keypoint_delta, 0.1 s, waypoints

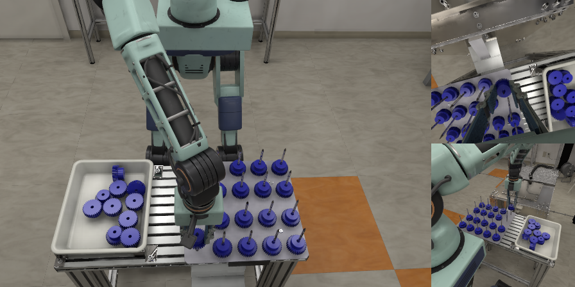R -11 768 361, -2 100 4, -100 -2 -6, 33. Base. Camera 871, 3 76 64, 100 -4 0

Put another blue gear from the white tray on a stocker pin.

R501558502490501497509501499 B500500500
